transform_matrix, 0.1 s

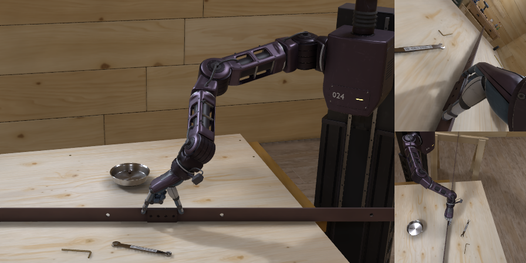R 603 -328 39, -3 -2 -100, 53 -85 0, 61, tips 13 -11 103, 13 89 104, 5 37 63, -8 34 56, -19 34 49. Camera 1873 494 886, -80 -46 -38, -50 87 2
matrix: 0.847 0.530 -0.032 0.603 0.530 -0.848 -0.020 -0.328 -0.038 0.000 -0.999 0.039; gripper: 0.061; thumb: 0.013 -0.011 0.103; index: 0.013 0.089 0.104; middle: 0.005 0.037 0.063; ring: -0.008 0.034 0.056; little: -0.019 0.034 0.049

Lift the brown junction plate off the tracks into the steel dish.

matrix: 0.850 0.526 -0.033 0.601 0.526 -0.850 -0.020 -0.330 -0.038 0.000 -0.999 0.039; thumb: 0.012 -0.012 0.103; index: 0.012 0.089 0.103; little: -0.018 0.034 0.048
